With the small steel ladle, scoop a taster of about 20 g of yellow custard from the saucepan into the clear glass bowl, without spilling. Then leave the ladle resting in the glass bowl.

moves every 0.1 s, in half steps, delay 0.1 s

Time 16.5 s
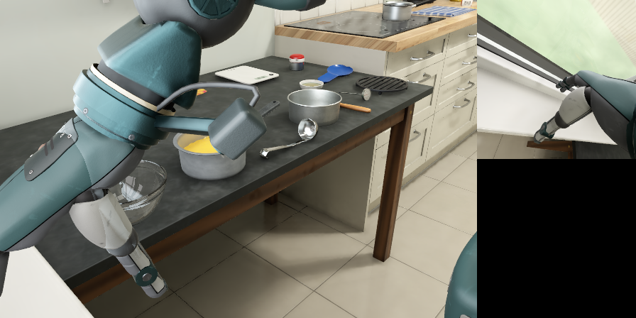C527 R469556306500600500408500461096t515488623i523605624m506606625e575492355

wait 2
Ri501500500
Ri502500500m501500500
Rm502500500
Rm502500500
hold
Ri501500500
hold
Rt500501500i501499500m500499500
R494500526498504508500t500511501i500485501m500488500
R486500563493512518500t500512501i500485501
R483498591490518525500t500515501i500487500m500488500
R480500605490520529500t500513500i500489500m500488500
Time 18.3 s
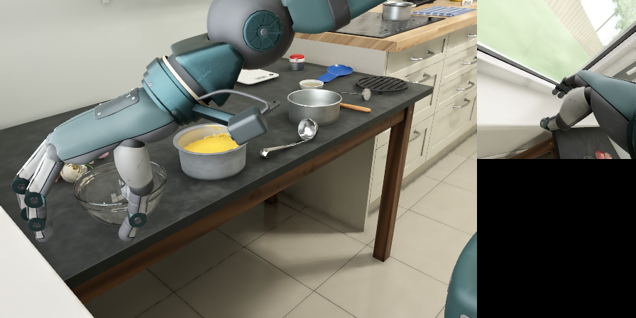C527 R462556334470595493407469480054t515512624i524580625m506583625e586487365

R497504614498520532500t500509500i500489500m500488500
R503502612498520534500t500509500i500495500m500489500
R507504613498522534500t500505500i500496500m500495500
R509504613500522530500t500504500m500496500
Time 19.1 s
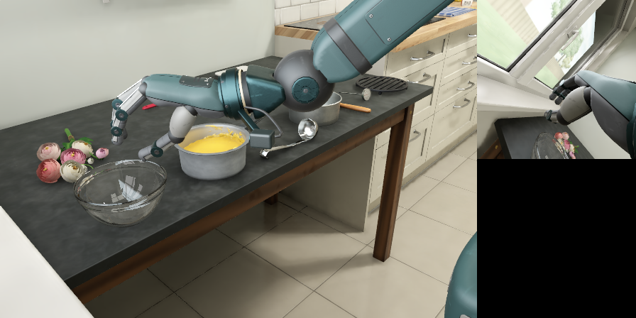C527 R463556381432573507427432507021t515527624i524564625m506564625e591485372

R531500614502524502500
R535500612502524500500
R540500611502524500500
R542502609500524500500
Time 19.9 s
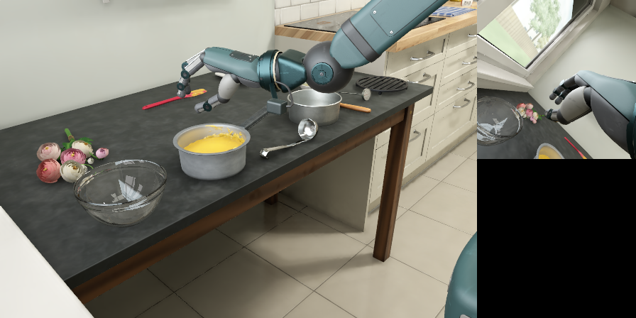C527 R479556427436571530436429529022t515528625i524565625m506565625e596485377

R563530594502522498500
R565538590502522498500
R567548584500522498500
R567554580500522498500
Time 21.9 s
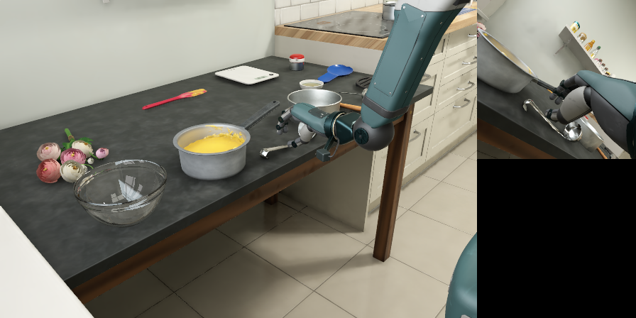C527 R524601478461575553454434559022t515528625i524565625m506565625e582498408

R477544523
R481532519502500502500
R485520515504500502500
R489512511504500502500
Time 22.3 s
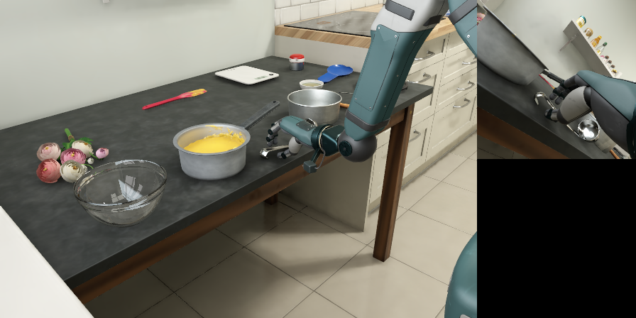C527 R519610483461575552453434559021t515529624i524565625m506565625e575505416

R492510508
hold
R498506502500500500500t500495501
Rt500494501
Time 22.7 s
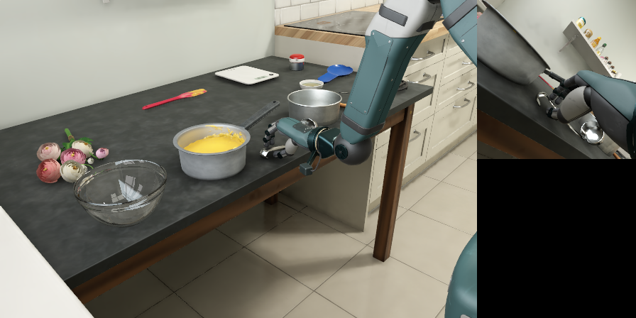C527 R517611485460574553453433558017t515533623i524565625m506565625e574508418

Rt500493501
Rt500492502
Rt500491502
R500504500t500498502i500495500m500495500
R502502496t500501501
R502500492t500502501i500495500m500495500
R502498492t500503500i500494500m500495500
Rt500504500i500495500m500495500
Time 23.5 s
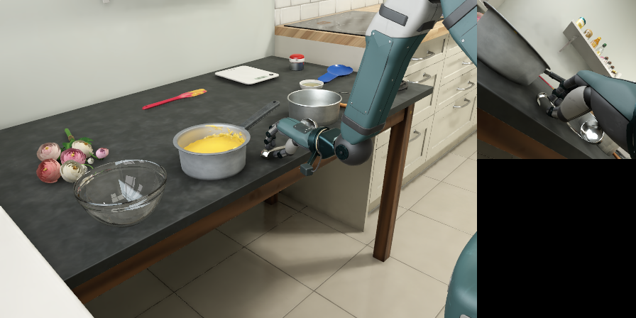C527 R517611484460575553453433558011t515534624i524561625m506561625e574508417

Rt500504500i500494500m500495500
Rt500499500i500494500m500495500
Ri500494500m500495500
Rt500503499i499497499m500499499
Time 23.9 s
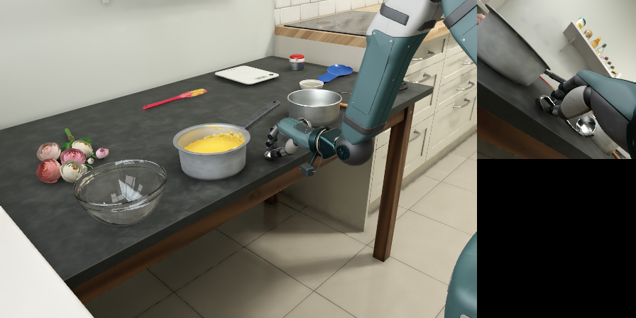C527 R518611483460575553453433558002t515537624i524555626m506555626e574507417

Rt501513496i498495497m500496497
Rt502521493i498493496m500493496
Rt502521492i498491496m499492496
Ri498490496m499491496
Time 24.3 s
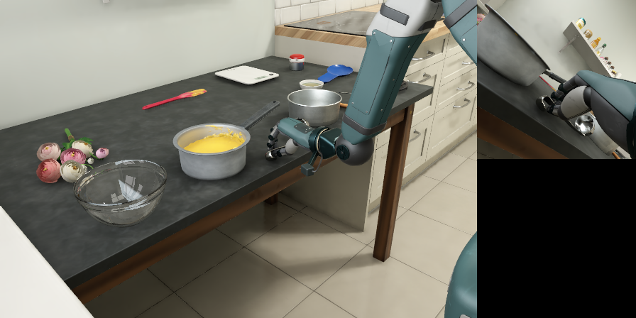C527 R518610483460574553453433558000t515539624i523552625m506553624e574507417

hold
hold
R504464496495502510500
R506426494489506519500
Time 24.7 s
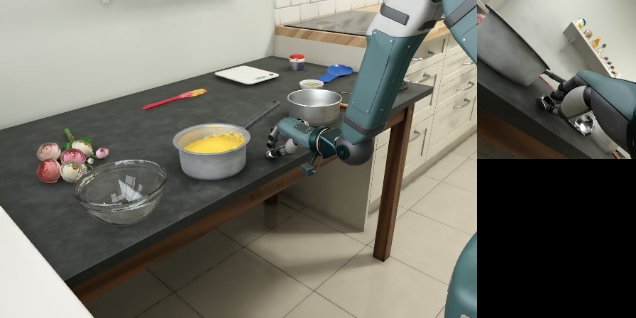C527 R518610483459574553454433559000t515539624i524552625m506552625e574507417

R506408492484506525500
R500410492482506527500
R492414492480504527500
R486418491480504529500
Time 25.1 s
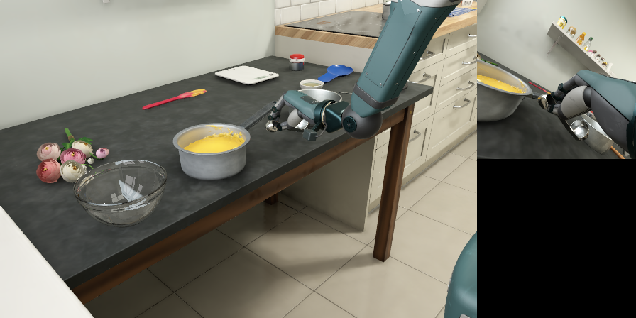C527 R518591481448572546470434568000t516539624i524552625m506552625e582497407

R484424491482504529500
R482426493482504529500
R484428495480504531500
R486430495480504531500
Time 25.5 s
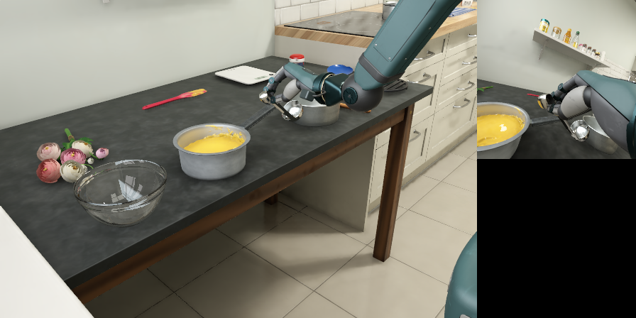C527 R514574479433564538486440578000t516539624i524552625m506552625e589490397

R483436491482502529500
R475444486482500529500
R463454482480498529500
R455462479478496529500
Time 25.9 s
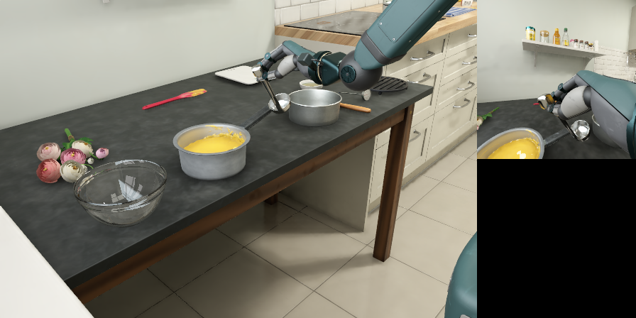C527 R509560477420553529499450587000t516539624i524552625m506552625e593487391

R449470475478494529500
R447474475478492527500
R447480477478492527500
R447484475478492527500
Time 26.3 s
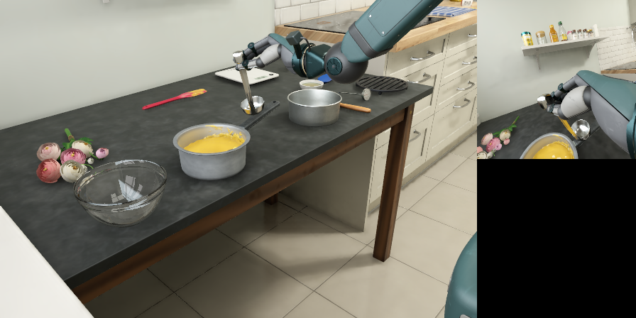C527 R497554471410539518503466594000t516539624i524552625m506552625e592487389

R449492475478492527500
R449502475476492527500
R451508477477492525500
R457510477479494521500
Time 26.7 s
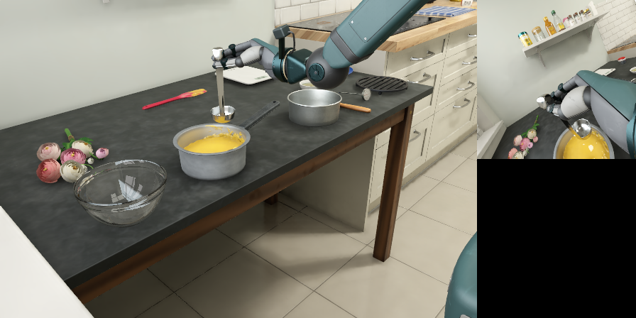C527 R486552466403523507504483599000t516539624i524552625m506552625e587489391

R467510482483494517500t501518493m499491495
R481508489489496511500
R490502495
hold
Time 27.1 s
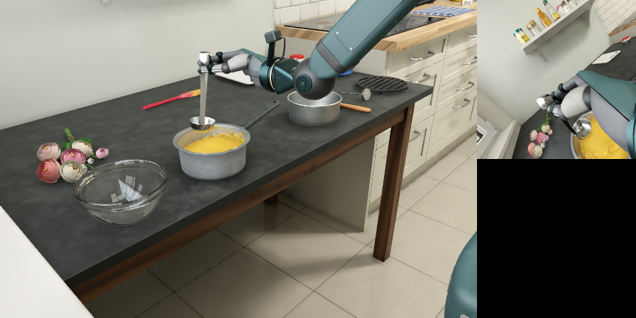C527 R480554463401513502502494600000t515539624i524552625m505552625e582491393

R500500500500500500500
hold
R502504502498500500500
R509520511488504505500t501515494i497492496m500492495
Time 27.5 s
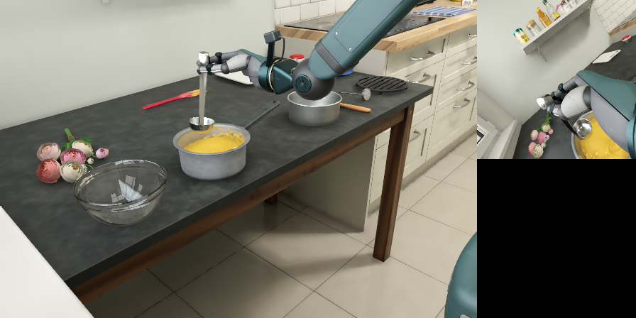C527 R480554463401512502502495600000t515539624i524552625m505552625e582491393

R517538521477506511500t501514495i497492497m500493496
R521550525471508514500t501513496i498493497
R525556525471508514500m500494496
R523554523477508513500t501512496
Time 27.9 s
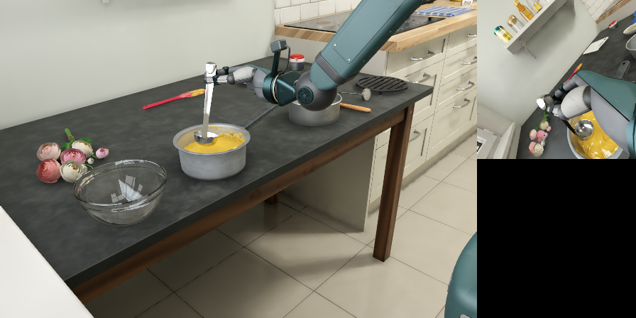C527 R483562467400505505506512599000t515539624i524552625m506552624e580493396

R517548519483506509500m500494497
R513542513488506507500i498494498m499494497
R511536511494504506500
R510524509500502500500
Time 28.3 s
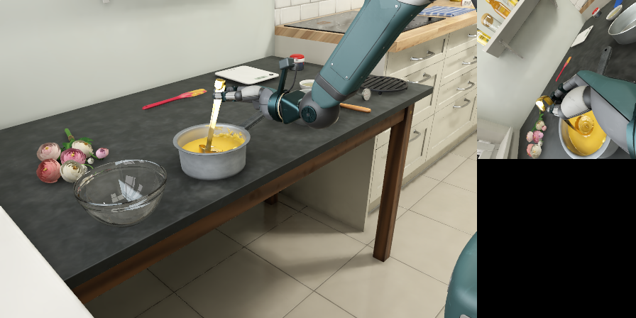C527 R486572470400499510509524597000t515539624i524552625m506553624e575497401

R506514508502502496500
R504504506506500492500t501511496
R502500504511500491500
R500496500513498489500
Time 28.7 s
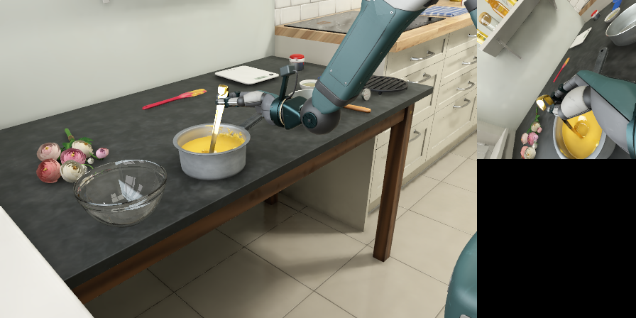C527 R487575472401502510510521597000t515539624i523552626m506552624e574499403

R496494498517496487500
R490496491521494483500
R485496487523492479500
R485494483523492477500
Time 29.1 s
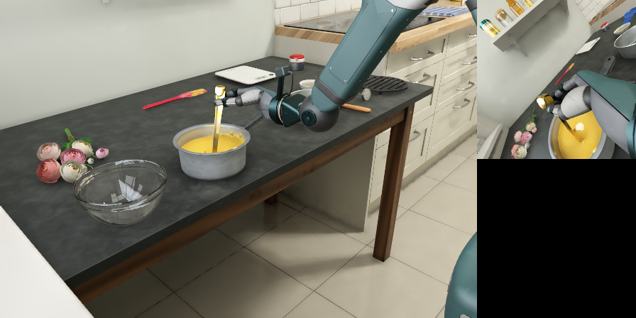C527 R486575471401512508509506599000t515539624i523553626m506552624e574498403

R487490483521492479500
R489478485517494485500
R493460490511496491500
R496446494506498496500
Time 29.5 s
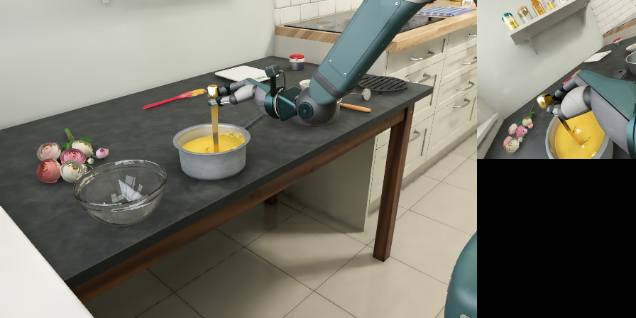C527 R483571468403524506504491600000t515539624i523553626m506552624e576497400

R496440496
R496450496t500512496m500496498
R498466496
R498480498500500500500
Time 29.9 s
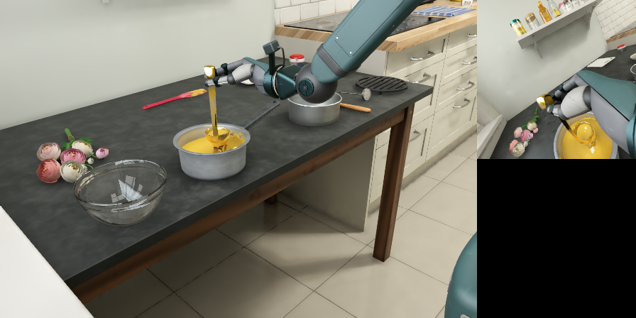C527 R483561467403525505503489599000t515539624i523553626m506552624e581492395

R498490498
R498494496
R498494496500500500500
R498492498
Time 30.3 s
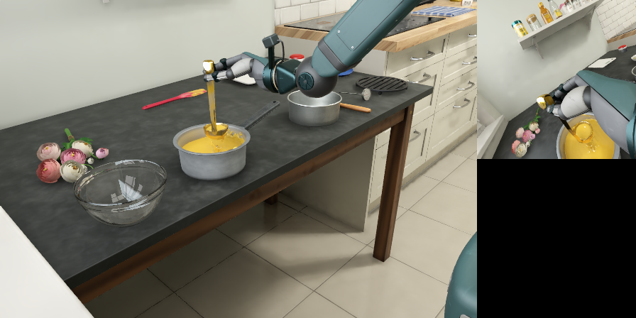C527 R482558466403525505502490599000t515539624i523553626m506552624e583491394

R498492498500500500500
R496494496
R496494496
R498494498500500500500
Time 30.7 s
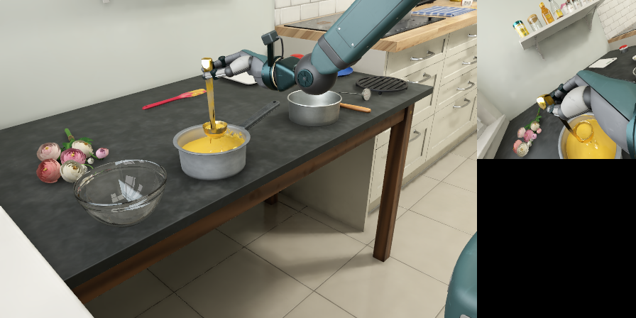C527 R482557465403525504502490599000t515539624i523553626m506552624e583491393

R498494498
R498494496
R498494496500500500500
R498492496
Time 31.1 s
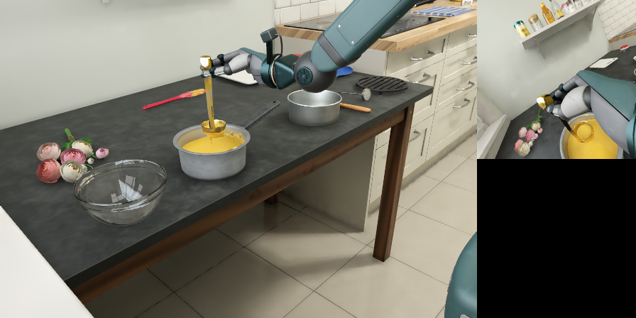C527 R481556465403525504501490599000t515539624i523553626m506552624e584491392

R498492496
R498494496500500500500
R498494496
R498494498
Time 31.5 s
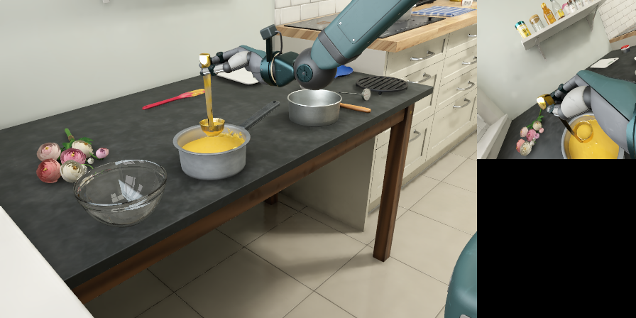C527 R481554464403525503501490600000t515539624i523553626m506552624e584490392

R498494498500500500500
R496494496
R498494496
R498496498502500500500
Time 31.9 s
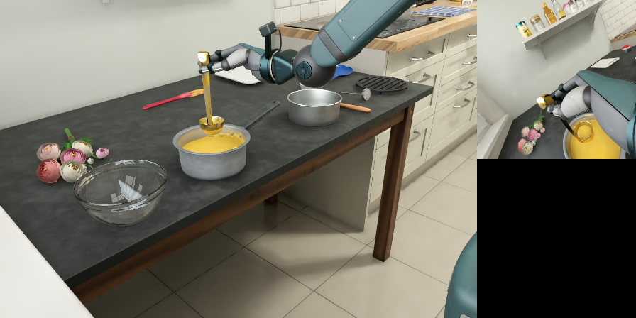C527 R480553463403525503500490600000t515539624i523553626m506552624e585490391

R500496498
R500498500500500500500
hold
R500500500
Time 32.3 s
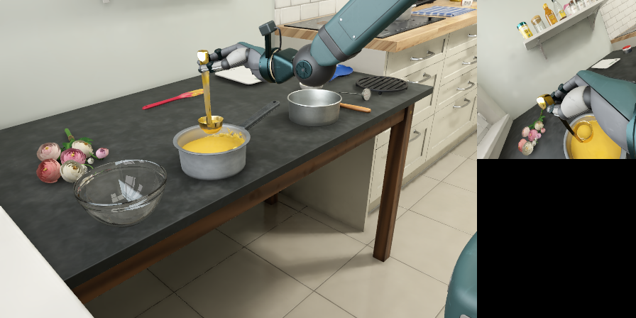C527 R480553463403525503500490599000t515539624i523553626m506552624e585490391

hold
hold
hold
hold
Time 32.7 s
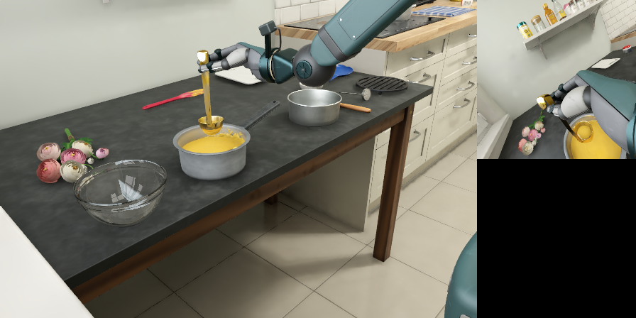C527 R480553463403525503500490599000t515539624i523553626m506552624e585490391

hold
hold
hold
hold
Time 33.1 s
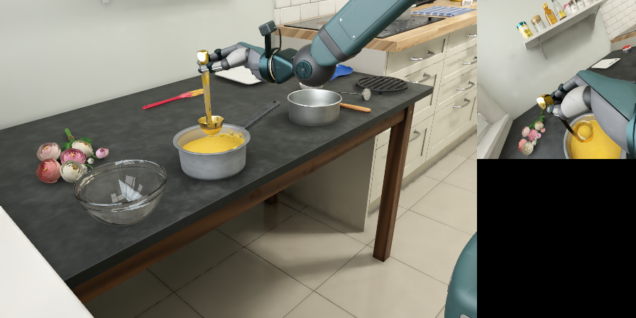C527 R480553463403525503500490599000t515539624i523553626m506552624e585490391

hold
hold
R489498485500496500500
R478500471502494500500
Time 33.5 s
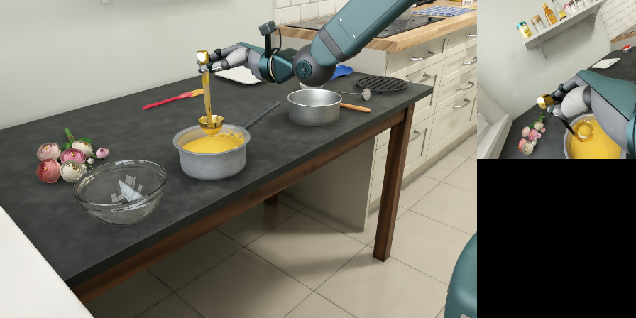C527 R480553463403525502500490599000t515539624i523553626m506552624e585490391

R468500458502490500500
R463500448502488502500
R457500439502486502500
R452500433502484502500
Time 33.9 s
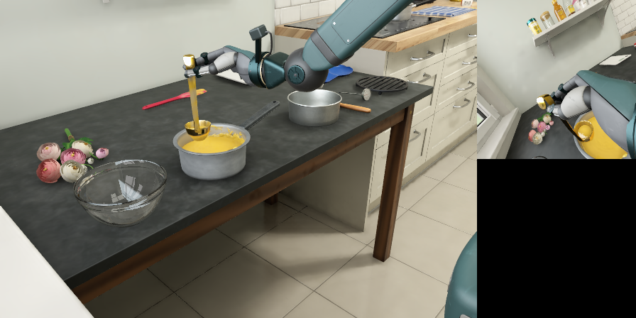C527 R473553453403524495492488599000t515539624i523553626m506552624e583490389

R448500431502484502500
R448500429502484502500
R448500429502484502500
R450500431500484500500
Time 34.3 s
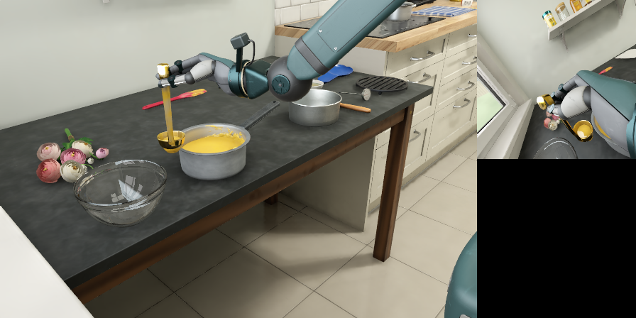C527 R462553438404523485481487597000t515539624i523553626m506552624e579491387

R450500431500486500500
R450500431502486502500
R454502437500486504500
R459502445498488504500
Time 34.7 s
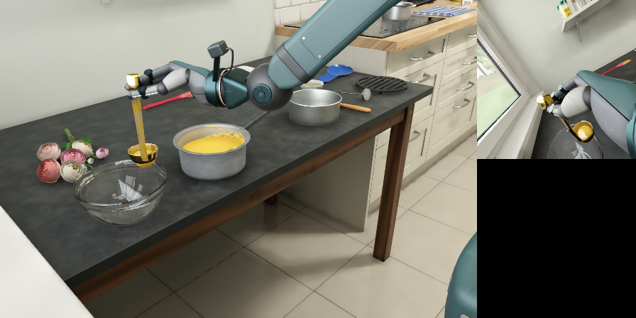C527 R451553423406522475471486595000t515539624i523553626m506552624e574493385

R468502458496492504500
R478504471496494502500
R487504483496496502500
R492502492
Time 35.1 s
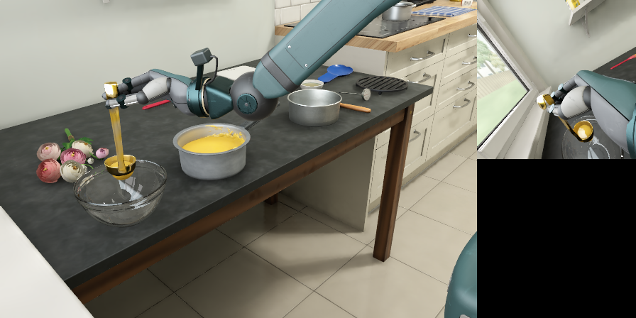C527 R445554415407520469466488593000t515539624i523553626m506552624e570495384

hold
hold
hold
R501502512486502501500t500516493i498492496m500493496
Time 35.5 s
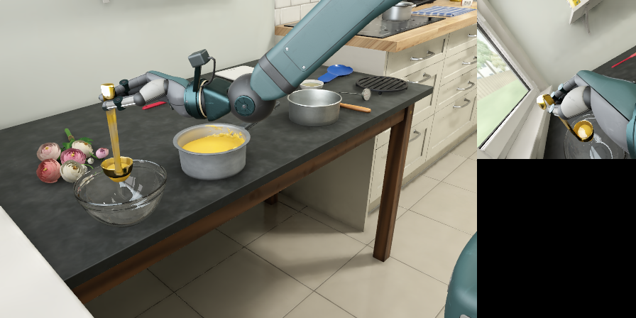C527 R445554415407519468466489593000t515539624i523553626m506552624e569495384

R501506524474506502500t500518493i498491496
R502508530468508504500m499492496
R502510532466508504500
R504512534466510504500
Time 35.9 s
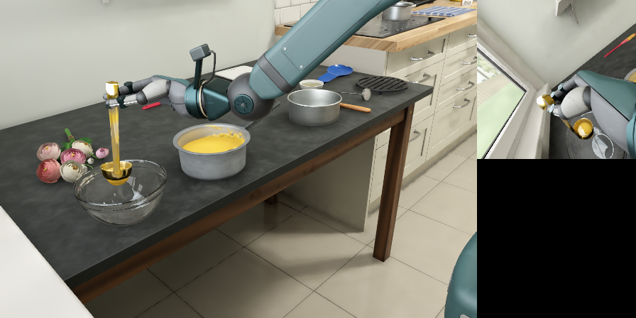C527 R445555420405511470470506595000t515539624i524552625m506552624e568496385

R504514536464510504500
R506518534464510504500
R508520533466512504500
R508522533466512506500
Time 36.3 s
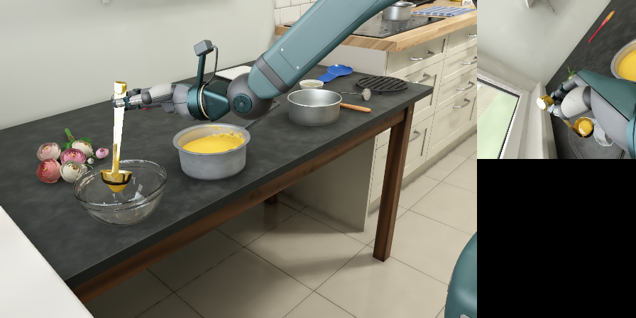C527 R445559427403501475477531592000t514539624i524552625m506552624e567497387

R508524533466512506500
R510528531466512504500
R510528529464514504500
R512526527464514506500
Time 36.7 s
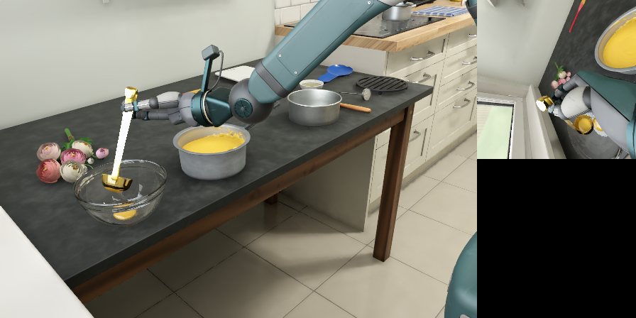C527 R447564434401492485483553583000t514539624i523552625m506553625e566498389

R512524527466514506500t502518493
R513526525466514506500
R513528521466514506500
R515532517466514506500
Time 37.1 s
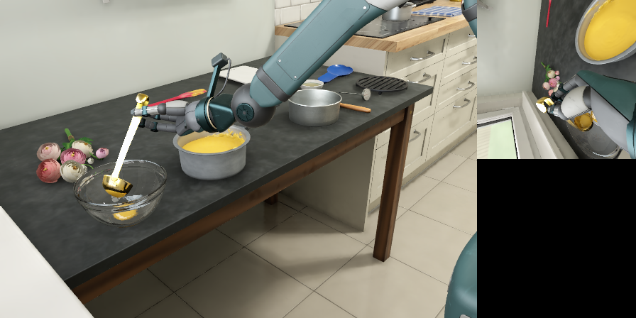C527 R450569439401485498488573568000t514539624i523551625m506553625e565499391

R515532515466514506500
R515532513466514506500
R515534513466514506500t503518493i499493497m500490494
R516534509468516506500
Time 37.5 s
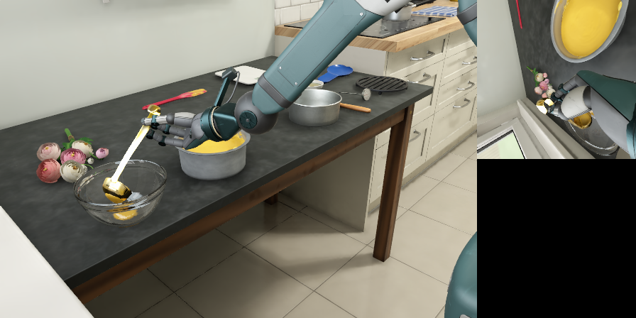C527 R453576443403482513490587548000t513539624i523551625m506553625e564501392

R516536507468514506500
R514534503468514506500i498495498m498489494
R512532501470514504500
R510524501478510503500
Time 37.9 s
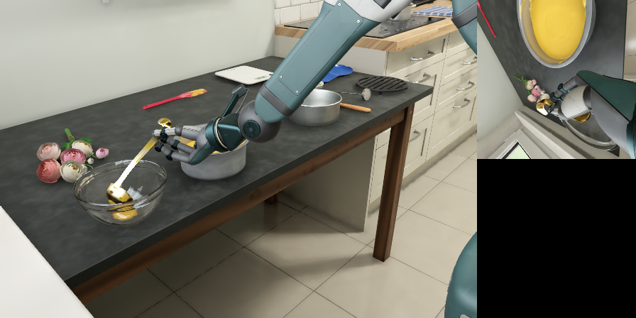C527 R456584445406482528490596527000t514539624i524550624m507554625e562502393

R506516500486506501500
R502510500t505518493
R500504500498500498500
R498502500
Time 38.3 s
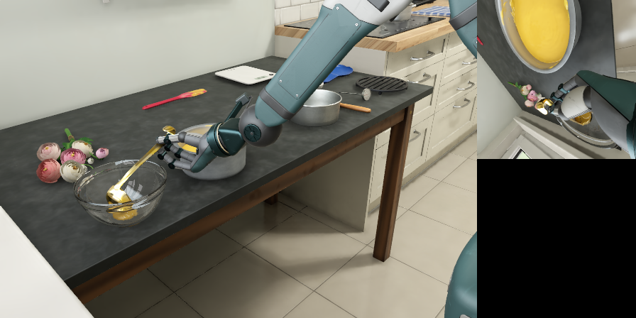C527 R457588445407485533491598519000t513539624i524551625m505554624e561503393

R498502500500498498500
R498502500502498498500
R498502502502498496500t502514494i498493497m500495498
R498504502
